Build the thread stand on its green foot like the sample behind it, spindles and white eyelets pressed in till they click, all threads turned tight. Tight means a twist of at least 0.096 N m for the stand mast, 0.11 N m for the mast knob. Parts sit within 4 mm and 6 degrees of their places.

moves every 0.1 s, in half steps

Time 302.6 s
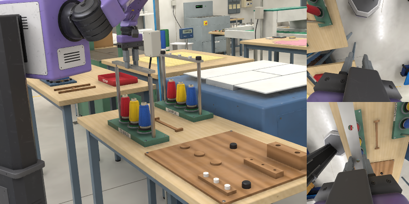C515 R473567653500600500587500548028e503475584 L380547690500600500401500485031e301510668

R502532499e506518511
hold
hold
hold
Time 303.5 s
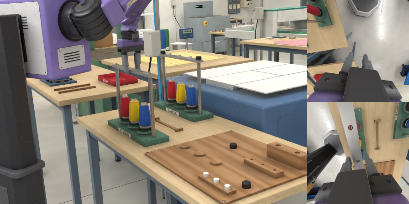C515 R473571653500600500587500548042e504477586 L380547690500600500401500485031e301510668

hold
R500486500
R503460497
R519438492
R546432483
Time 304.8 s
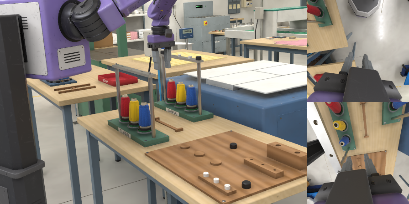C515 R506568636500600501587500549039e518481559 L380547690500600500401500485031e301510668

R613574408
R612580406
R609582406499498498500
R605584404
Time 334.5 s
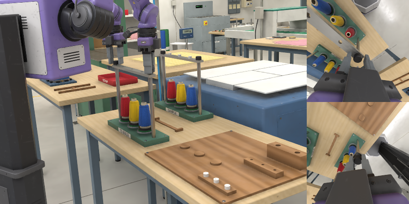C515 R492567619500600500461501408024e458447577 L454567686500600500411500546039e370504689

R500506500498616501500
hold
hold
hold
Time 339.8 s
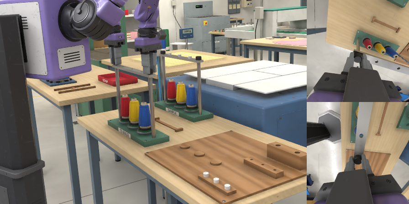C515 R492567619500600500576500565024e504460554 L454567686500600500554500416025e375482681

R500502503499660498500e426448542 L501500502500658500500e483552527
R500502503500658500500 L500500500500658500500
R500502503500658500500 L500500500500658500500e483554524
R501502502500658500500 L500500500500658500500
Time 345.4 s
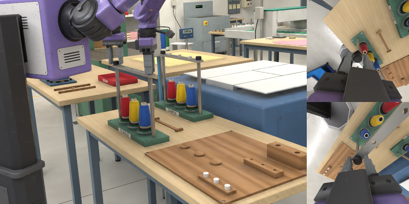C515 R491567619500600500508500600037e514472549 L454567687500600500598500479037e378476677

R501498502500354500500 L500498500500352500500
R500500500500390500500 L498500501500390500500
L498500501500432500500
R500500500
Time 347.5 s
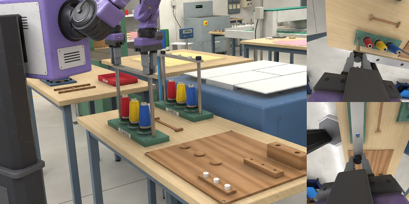C515 R492567619500600500584500554024e507463553 L454567686500600500543500410025e375484682

R500500503499660498500 L500500500500658500500
R500500503500660500500 L500500500500658500500e485552523
R501500504500660500500 L500500500500658500500
R501500504502660499500 L500500500500658500500e490552519
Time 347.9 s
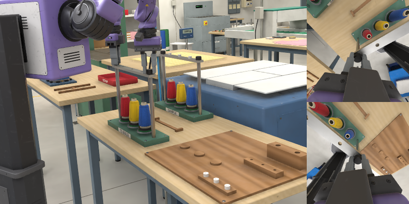C515 R491567619500600500597500477024e496455558 L454567686500600500465500406025e372491685

R501502504500662497500 L500500500500658500500
R503502503500662497500e417464547 L500500500500658500500e491550515
R503502503499662498500 L500500500500658500500
R503502503499660498500 L500500500500658500500e493546511
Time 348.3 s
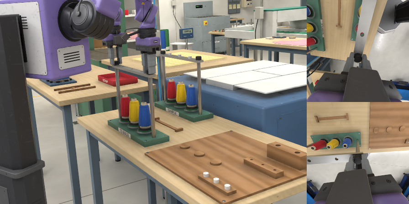C515 R491567619499600500550500413024e484449564 L453567686500600500408500460025e371498688

R503502503499660498500 L500500500500658500500
R504502502499660498500 L500500500500658500500e494544508
R503502500499660498500 L500500500500658500500
R503502500499660498500 L500500500500658500500e499546506
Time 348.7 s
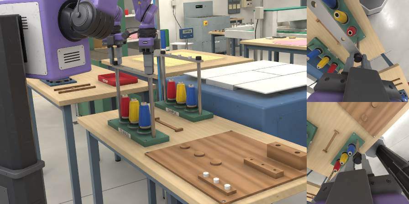C515 R491567619499600500472500404024e473447570 L453567686500600500408500538025e370504689

R503502500497660497500 L500500500500658500500
R503502500497660497500 L500500500500656500500e495550504
R502502499499660498500 L500500500500656500500
R502502499499660498500e431514536 L500500500500656500500
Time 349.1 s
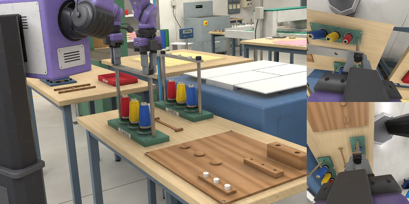C515 R491567619500600500411500454024e461447577 L453567687500600500463500593025e370511690

R502502499499658498500 L500500500500658500500
R502502499499650498500e444516530 L500500500500652500500e502540499
R502502499500614500500 L500500500500614500500
R499502498500570500500 L500500500500570500500
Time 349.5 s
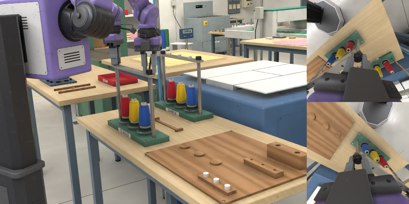C515 R492567620500600500404500529024e452449581 L453567687500600500537500593025e370517689

hold
hold
hold
hold
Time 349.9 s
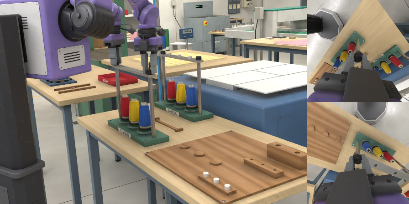C515 R492567619500600501409500542024e451449581 L454567687500600500550500587025e370518689

R499502498500500500513 L500500500500500500512
hold
hold
hold
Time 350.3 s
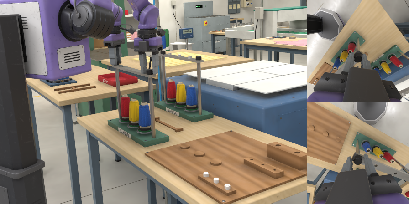C515 R491567619500600500409500542037e451449581 L454567687500600500550500587025e370518689

hold
hold
R500498500500492500500 L500500500500492500500
R500498500500454500500 L500500500500456500500
R500498500500410500500 L500500500500412500500e498476501
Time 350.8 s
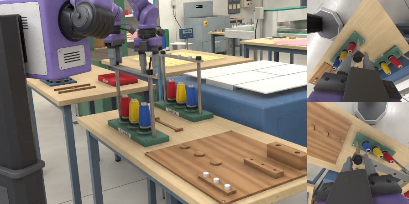C515 R491567619500600500408500539037e452449581 L454567687500600500546500589037e370517689

R500500500500372500500 L500498500500374500500
R502500499500354500500 L502498499500354500500e498466501
R502500499500346500500 L500498500500346500500
R500500500500342500500e576490464 L500500500500344500500
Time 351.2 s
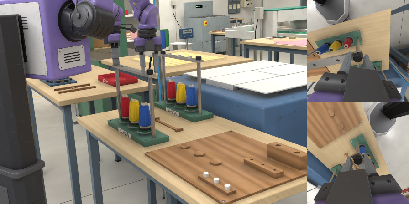C515 R492567619500600500404500473037e459447577 L454567687500600500482500598037e370512690

R498500501500342500500 L500500500500344500500
R498500501500342500500 L500500500500344500500e500462497
R501498502501342502500 L500498500500342500500
R503500500501342502500 L500500500500342500500e503460495
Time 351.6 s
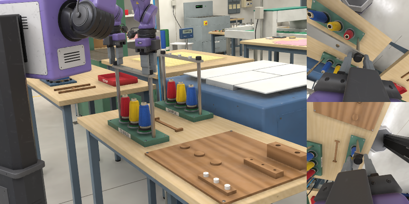C515 R491567619500600500453500412037e471447571 L454567687500600500417500556037e370506689

R501498502500342503500 L499500498500342500500
R500500500500342500500 L499500498500342500500e506458492
R500500500500342500500 L500498500500342500500
R500500500500342500500e584528457 L500498500500342500500e507458489
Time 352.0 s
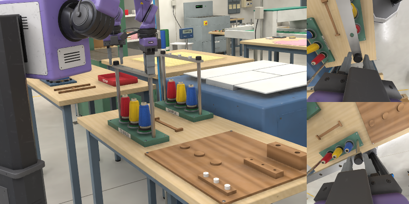C515 R492567619500600500531500405037e482449566 L454567686500600500402500479037e370499688

R500500500500342500500 L498498501500342500500
R503500500500342500500 L500500500500342500500e510458487
R503498500500342500500 L500500500500344500500
R501498502501342502500e583552456 L500500500500344500500e512456483
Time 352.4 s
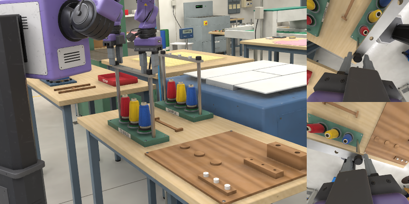C515 R492567619500600500590500457037e495454559 L454567686500600500447500415037e372493686

R501498502501342502500 L498498501500344500500
R501500502501342502500e575562459 L500498500498342501500e515454477
R501500502500342500500 L500498500500342500500
R500500500502342499500e563564467 L500500500500342500500e517454473
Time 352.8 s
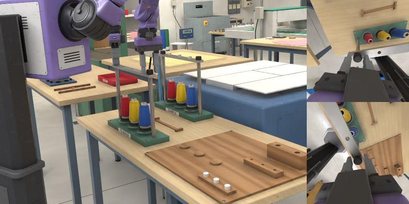C515 R492567619499600500593501536037e506462554 L454567686500600500523500403037e374486683

R500498500502342499500 L500500500500342500500
R500500500500342500500 L500500500500342500500e519454469
R500500500500342500500 L500498500500342500500
R502500499500342500500e540560480 L500498500500342500500
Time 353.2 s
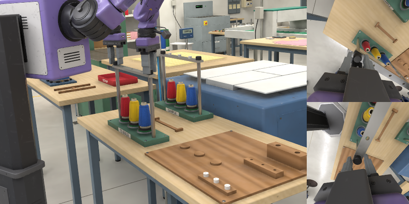C515 R492567619500600500539500592037e514471550 L454567686500600500586500449037e377479679

R500500500500342500500 L498498501500344500500e526454459
R500500500500350500500 L498498501500350500500
R500500500500386500500 L498498501500388500500
L498498501502430499500
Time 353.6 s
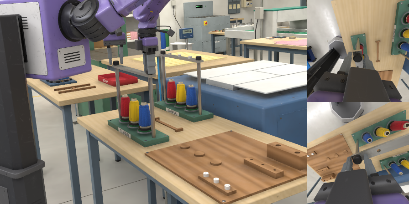C515 R492567619500600500464500593037e518479547 L454567686500600500597500523037e381472672

hold
R500500500500490500463 L500500500500488500463
hold
L500500500500500500500
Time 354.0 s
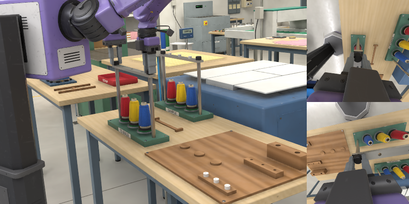C515 R492567619500600500452500588025e519480547 L454567687500600500593500536025e382471671

hold
R498500501500506500500 L500500500500508500500
R498500501501544502500 L500500500500546500500e488516520
R498500501501588502500 L500500500500588500500
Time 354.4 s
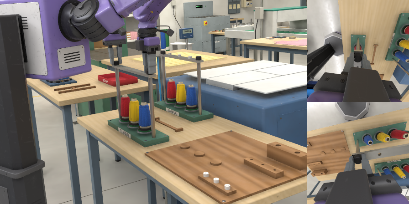C515 R492567619500600500455500589024e519480547 L454567687500600500595500532025e382471671

R498500501500628500500e479462509 L500500500499626498500e473540543
R498500501500648500500 L500500500499646498500
R498500501500656500500 L500500500500654500500e471552544
R500500503502658499500 L500500500500656500500
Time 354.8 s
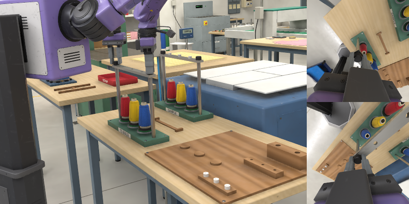C515 R492567619500600500520500598024e515474549 L454567687500600500594500467025e378477677

R498500504502658499500e455440524 L500500500498658501500
R498500504502660499500 L500500500498658501500
R498500504502660499500 L500500500498658501500e481554531
R499500506502660499500 L500500500498658501500
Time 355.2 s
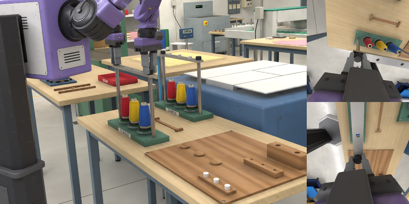C515 R492567619500600500584500554024e508465552 L454567686500600500542500409025e375484682

R499500506502660499500e434440536 L500500500500658500500
R501500504502660499500 L500500500500658500500
R501500504502660499500 L500500500500658500500e485550520
R501500504499660498500 L500500500500658500500
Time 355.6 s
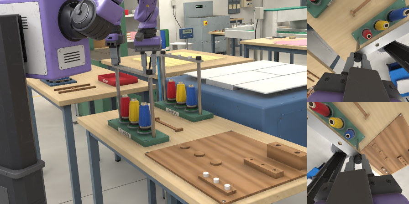C515 R491567619500600500597500477024e498456557 L454567686500600500464500407025e372491686

R501500504499660498500 L500500500500658500500e488552517
R504500505499662498500 L500500500500658500500
R504500505500662497500e417466547 L500500500500658500500e492548512
R504500505500662497500 L500500500500658500500
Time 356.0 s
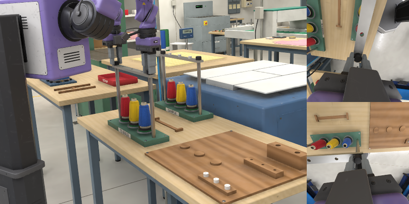C515 R491567619499600500550500414024e486450563 L454567686500600500408500461025e371498688

R503500503499660496500 L500500500498658501500e492546509
R504500502497660497500 L500500500500658500500
R504500502497660497500 L500500500500658500500e495546507
R504500502499660498500 L500500500500658500500
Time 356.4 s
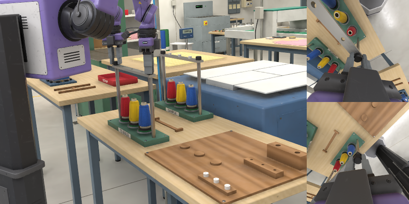C515 R491567619499600500472500404024e475447569 L453567686500600500408500539025e370505689

R503502500499660498500 L500500500500658500500e498548504
R503502500499660498500 L500500500500656500500
R503502500499660498500e428506541 L500500500500656500500
R502502499499660498500 L500500500500656500500
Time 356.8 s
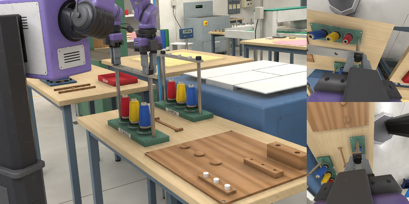C515 R491567620500600501411500454024e463447575 L453567687500600500463500593025e369511690

R502502499497660500500 L500500500500658500500e504542499
R502502499497652500500 L500500500500652500500
R502502499497614500500 L500500500500614500500
L500500500500570500500
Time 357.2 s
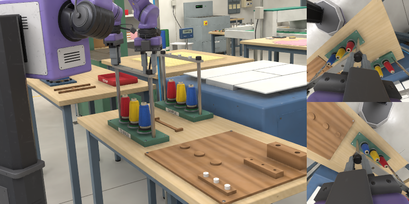C515 R492567620500600500404500529024e453449580 L453567687500600500538500592025e370517689

hold
hold
hold
hold
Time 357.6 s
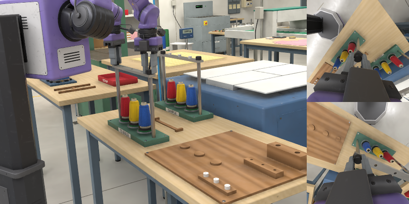C515 R492567620500600500409500542024e452449581 L453567687500600500550500586025e370517689

R499500498500500500513 L500500500500500500512
hold
hold
R500500500
R500500500500492500500 L500500500500492500500
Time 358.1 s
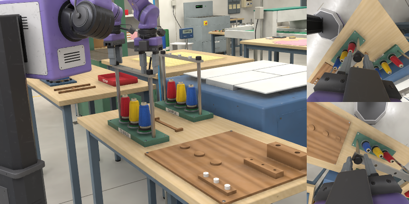C515 R492567619500600500409500542037e452449581 L454567687500600500550500586037e370517689

R500500500500454500500 L500500500500456500500e500496500
R500500500500410500500 L500500500500412500500
R500500500500374500500 L500500500500374500500
R500500500500354500500e566486467 L500500500500354500500e498462501
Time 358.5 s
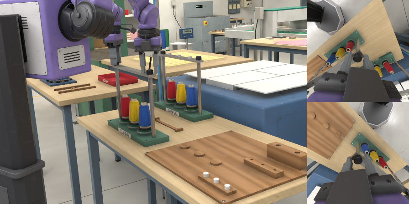C515 R492567619500600500401500511037e455448579 L453567687500600500521500598037e370515690

R500500500500346500500 L500500500500346500500
R500498500500342500500 L500500500500344500500e504462499
R500500500501342502500 L500498500500342500500
R500498500501342502500 L500498500500342500500e500460497
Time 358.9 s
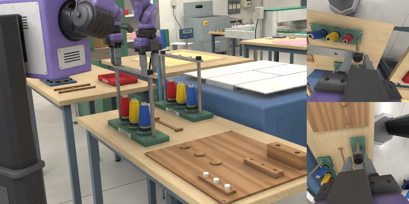C515 R492567619500600500422500437037e466446574 L454567687500600500446500584037e370509689

R500500500501342502500 L500498500500342500500
R500500500500342500500 L499500498500342500500e506462495
R500500500500342500500 L499500498500342500500
R500500500500342500500e584518457 L499500498500342500500e506460492
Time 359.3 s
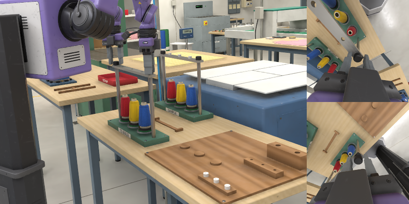C515 R492567619500600500492500400037e476447569 L454567686500600500402500519037e370503689

R501498502500342500500 L500500500500342500500
R503498500501342502500 L500498500498342501500e510458490
R503498500501342502500 L500498500498342501500
R501500502501342502500 L500498500500342500500e510456487
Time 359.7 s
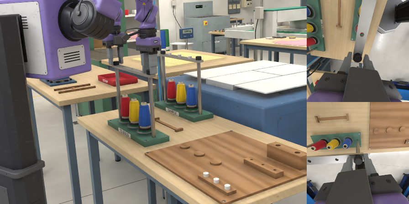C515 R492567619500600500567500425037e489451562 L453567686500600500418500443037e371497687

R501500502500342500500 L500498500500342500500
R500500503500342500500e581554460 L500500500500344500500
R501498502502342499500 L498500501500342500500
R501498502502342499500 L500500500500342500500e514454479
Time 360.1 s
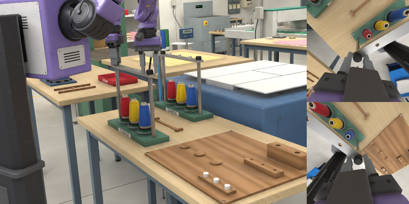C515 R491567620500600500600500497037e501458556 L453567686500600500484500401037e373490685

R502500499500342500500 L500498500500342500500
R502500499500342500500e562564468 L500498500500342500500e517456476
R500500500500342500500 L498498501500342500500
R501500502500342500500 L498500501500342500500
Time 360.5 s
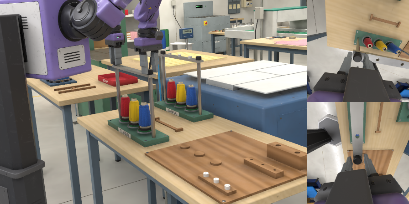C515 R492567619500600500572500570037e511467551 L454567686500600500560500420037e375483681

R501500502500342500500e545562476 L500500500500342500500e523452465
R500500500500342500500 L500500500500344500500
R500498500500342500500 L500498500500344500500e525456461
R500498500500348500500 L500498503500350500500
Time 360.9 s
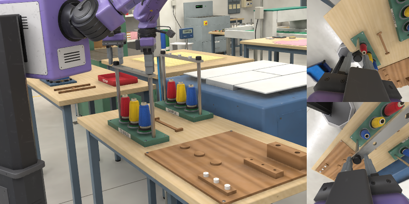C515 R492567620500600500499500600037e517476548 L454567686500600500599500487037e379475676

R500500500500386500500 L500498503500386500500
R500500500
R500500500500468500500
R500500500501488502463 L500500500500488500463
